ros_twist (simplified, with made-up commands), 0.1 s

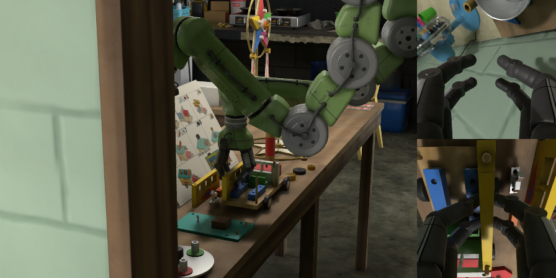R 447 -65 65, 1 0 -100, 100 2 1, 8, tips 19 -11 146, 18 13 146, -18 12 147, -18 -12 146. L 574 338 320, 68 20 -71, -68 54 -50, 27, tips 18 21 146, 18 -22 147, -18 -22 147, -18 21 147. Base. Camera -210 1567 677, 40 -88 -27, -91 -41 -1

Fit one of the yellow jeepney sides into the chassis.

right_twist: {linear: {x: 0.000, y: 0.000, z: 0.000}, angular: {x: 0.00, y: 0.00, z: -0.06}}
right_gripper: {position: 0.009}
right_thumb: {thumb_x: 0.000, thumb_y: 0.000, thumb_z: 0.000}
right_index: {index_x: 0.000, index_y: 0.010, index_z: 0.002}
right_middle: {middle_x: 0.000, middle_y: 0.009, middle_z: 0.001}
right_ring: {ring_x: 0.000, ring_y: 0.000, ring_z: 0.000}
left_twist: {linear: {x: 0.000, y: 0.000, z: 0.000}, angular: {x: 0.00, y: 0.00, z: 0.00}}
left_gripper: {position: 0.026}
left_thumb: {thumb_x: 0.000, thumb_y: 0.000, thumb_z: 0.000}
left_index: {index_x: 0.000, index_y: 0.000, index_z: 0.000}
left_middle: {middle_x: 0.000, middle_y: 0.000, middle_z: 0.000}
left_ring: {ring_x: 0.000, ring_y: 0.000, ring_z: 0.000}
cmd_vel: {linear: {x: 0.000, y: 0.000}, angular: {z: 0.00}}
